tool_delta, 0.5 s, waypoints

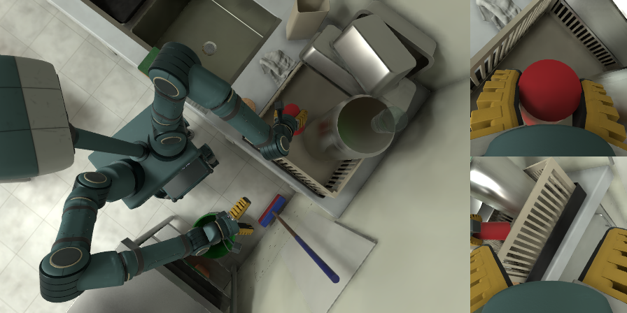R 51 855 -145, 87 34 37, 12 57 -81, 87. L 193 843 198, 41 64 65, 91 -37 -21, 55. Camera 1094, 0 100 6, 100 0 0

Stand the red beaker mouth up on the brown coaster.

R467362579490477558500 L518479450479445470491
